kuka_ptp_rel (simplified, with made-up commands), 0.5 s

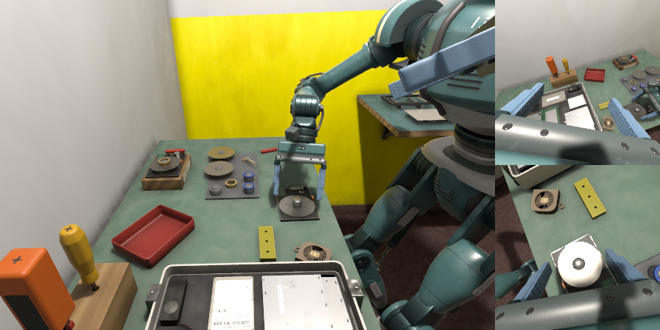R joints 46 34 -64 113 -126 70 4, 423 -23 49, 23 46 -86, 90 -44 0, 93. L joints 16 85 14 136 -98 58 6, 432 269 381, 81 -36 -46, -54 -78 -33, 110. Torso joints 388. Base. Camera 657 532 461, -17 -86 -49, -98 22 -3

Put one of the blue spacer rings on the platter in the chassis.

R: PTP_REL {A1 2.29, A2 2.55, A3 4.67, A4 -1.84, A5 -0.25, A6 3.37, A7 8.21}
R: GRIP(44.1)
